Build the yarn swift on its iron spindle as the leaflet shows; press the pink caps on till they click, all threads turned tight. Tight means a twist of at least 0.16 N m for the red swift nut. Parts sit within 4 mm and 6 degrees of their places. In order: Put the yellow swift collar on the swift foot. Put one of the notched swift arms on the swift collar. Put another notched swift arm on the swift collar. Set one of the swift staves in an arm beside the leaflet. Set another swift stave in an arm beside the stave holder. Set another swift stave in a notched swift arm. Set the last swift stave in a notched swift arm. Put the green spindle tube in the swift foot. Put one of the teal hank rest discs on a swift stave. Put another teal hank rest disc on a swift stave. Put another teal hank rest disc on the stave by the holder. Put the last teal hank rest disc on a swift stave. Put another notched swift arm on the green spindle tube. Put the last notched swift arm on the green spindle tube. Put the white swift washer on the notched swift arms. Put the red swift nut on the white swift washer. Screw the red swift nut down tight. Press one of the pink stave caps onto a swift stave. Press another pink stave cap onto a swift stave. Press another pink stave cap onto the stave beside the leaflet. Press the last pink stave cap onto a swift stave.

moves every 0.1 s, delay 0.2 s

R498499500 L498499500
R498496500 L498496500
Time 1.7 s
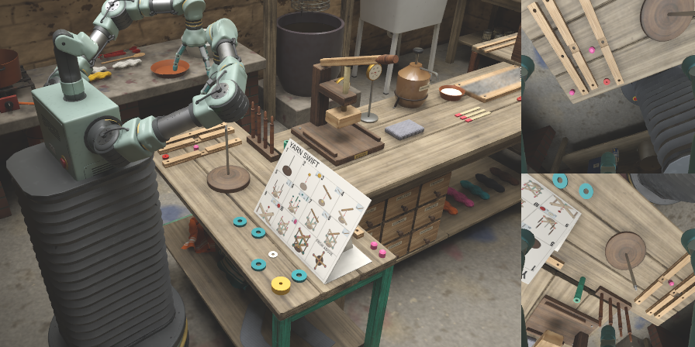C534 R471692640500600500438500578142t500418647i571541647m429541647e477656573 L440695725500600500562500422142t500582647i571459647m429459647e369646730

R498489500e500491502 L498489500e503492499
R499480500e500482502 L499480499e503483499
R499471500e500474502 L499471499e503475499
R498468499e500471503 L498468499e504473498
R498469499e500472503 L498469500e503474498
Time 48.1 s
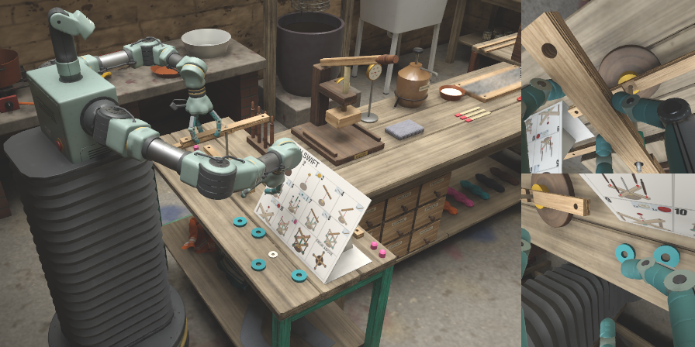C534 R500751609469583547505551414102t500415646i520512647m440534647e470688531 L447739671507599492449511585057t500513645i539471647m461471647e395682728

L498549500
L498555500
L498556500
L498551500
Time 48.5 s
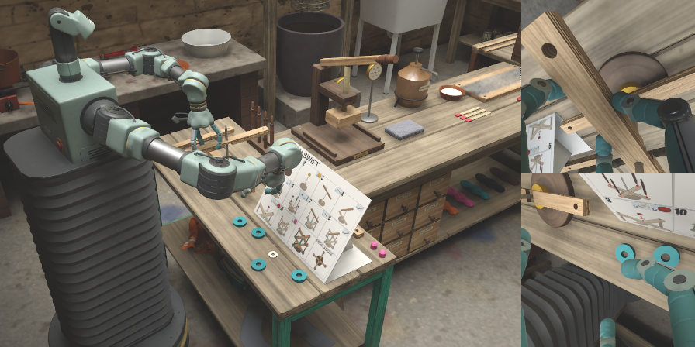C534 R500751609469583547505551414102t500415646i520512647m440534647e470688531 L447755671507599492448511585057t500513645i539471647m461471647e394693727

L498544500
L498533500
L498524500
L498513500
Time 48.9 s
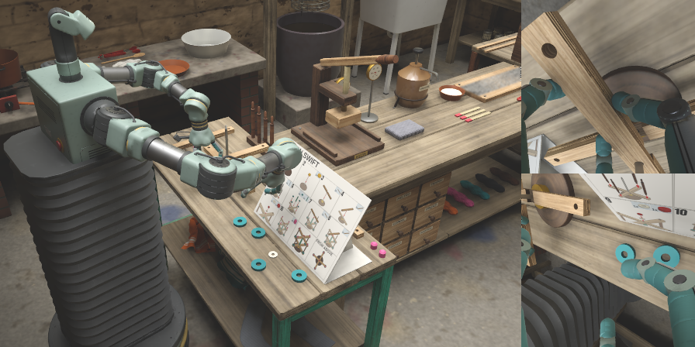C534 R500751609469583547505551414102t500415646i520512647m440534647e470688531 L447772671507599491448511585057t500513645i539471647m461471647e393704725

hold
hold
hold
hold
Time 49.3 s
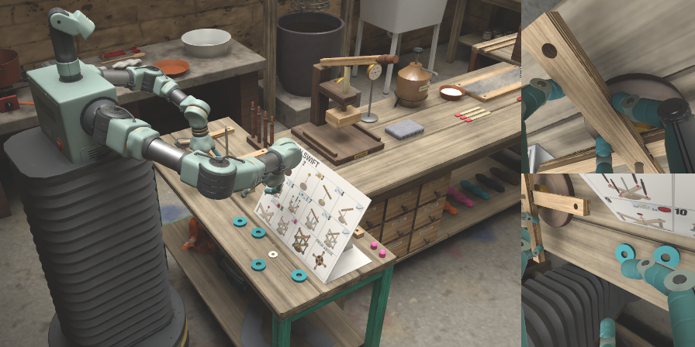C534 R500751609469583547505551414102t500415646i520512647m440534647e470688531 L447776671507599492448511585057t500512645i539471647m461471647e392707724

L500497501497500500500
L501496501495500501500
L501497501495500501500
L500499501
hold
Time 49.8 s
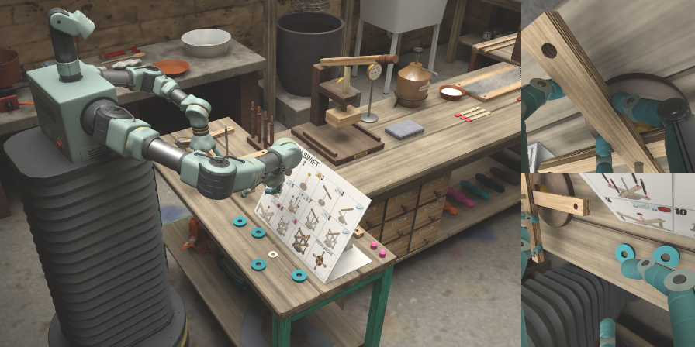C534 R500751609469583547505551414102t500415646i520512647m440534647e470688531 L447776671506599487448514584057t500513645i539471647m461471647e391708725

L499500501
L498500501
L497500501
L496500501501500499500
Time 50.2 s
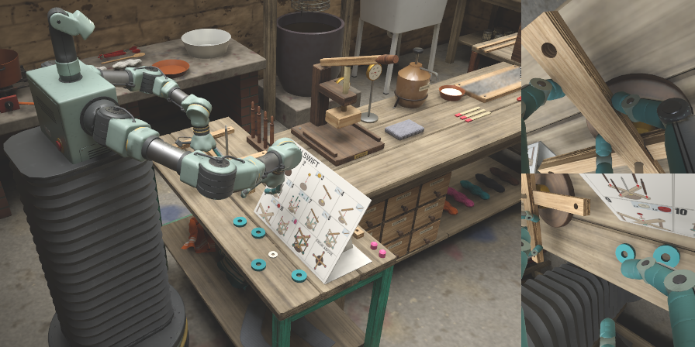C534 R500751609469583547505551414102t500415646i520512647m440534647e470688531 L447776671506599486448515584057t500512645i539471647m461471647e391708725

L497500500502500499500
L498502499503500499500
L499503498504500499500
hold
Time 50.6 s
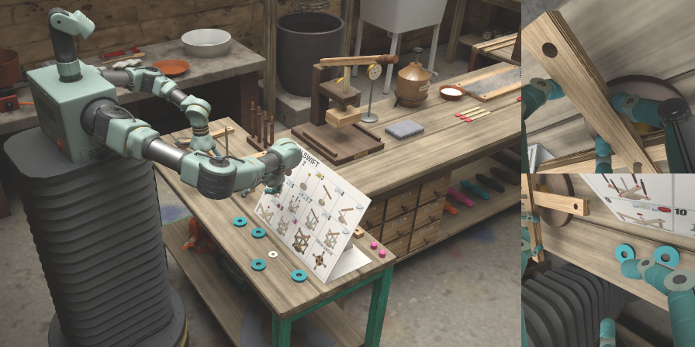C534 R500751609469583547505551414102t500415646i520512647m440534647e470688531 L447777671506599488448513585057t500512644i539471647m461471647e391708725

L499500499502500499500
L499499500
hold
hold
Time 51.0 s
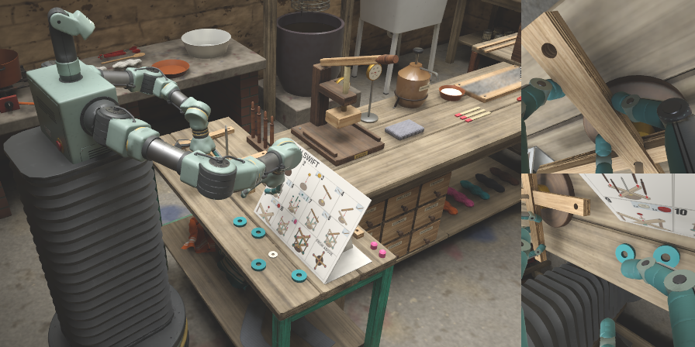C534 R500751609469583547505551414102t500415646i520512647m440534647e470688531 L447778671507599491448511585057t500512644i539471647m461471647e392708724

L499499500
L499501500
L499502500500500499500
L499502500
L499501501
hold
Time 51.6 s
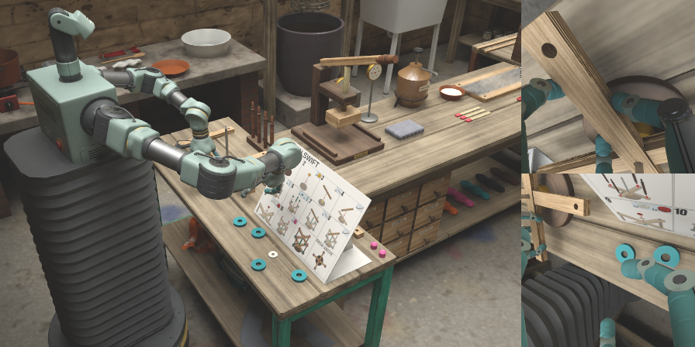C534 R500751609469583547505551414102t500415646i520512647m440534647e470688531 L447779671507599491448511585057t500512644i539471647m461471647e392709724

hold
hold
Lt500506504i516491499m484491499
Lt500509506i519489498m481489498
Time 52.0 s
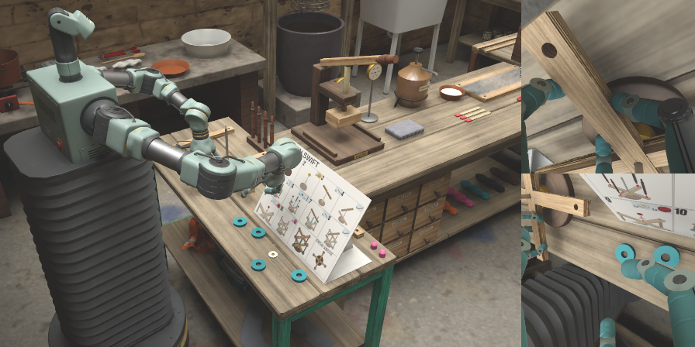C534 R500751609469583547505551414102t500415646i520512647m440534647e470688531 L447779671507599491448512585057t500512644i539471647m461471647e392709724

Lt500510506i519489497m481489497
Lt500502501i511495499m489495499
L498499500t500496498i502503501m498503501
Lt500495497i498506502m502506502
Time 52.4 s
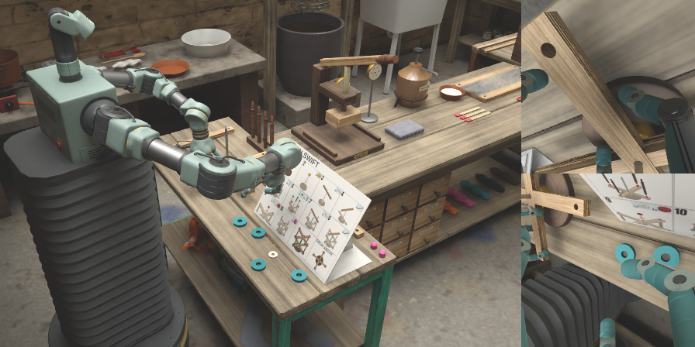C534 R500751609469583547505551414102t500415646i520512647m440534647e470688531 L447779671508599491448512585093t500521650i559460645m441460645e392709724

Lt500496497m503506501
Li498503500
Li499502500
hold
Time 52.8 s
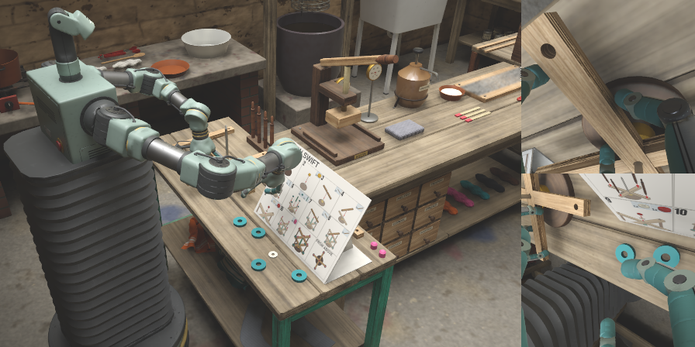C534 R500751609469583547505551414102t500415646i520512647m440534647e470688531 L447779671508599491448512585082t500515646i557467646m443467647e391709724

hold
L499489500
L498480500
L496475501
L491477502
L482475506
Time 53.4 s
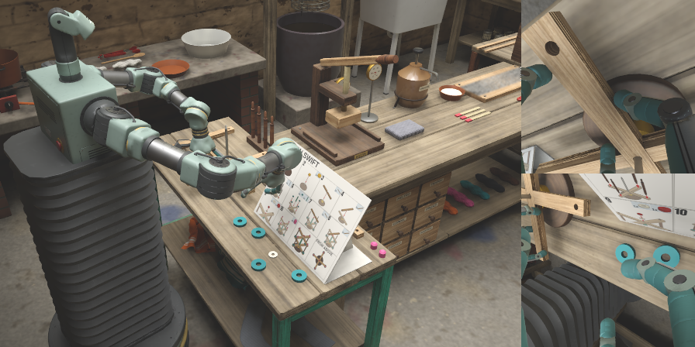C534 R500751609469583547505551414102t500415646i520512647m440534647e470688531 L447775671508599491448512585082t500515646i557467646m443467647e392706725

L473472512
L464468522501500500500
L460465533501500501500
L460465546
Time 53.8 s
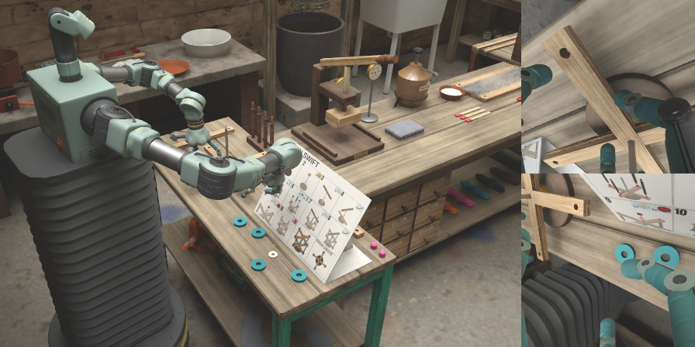C534 R500752609469583547505551414102t500415646i520512647m440534647e470688531 L441767674508599491448512585082t500515646i557467646m443467647e387701732

L465467557501500502500
L474472565502501502500
L483477570503501503500e461469525
L493483574503501503500
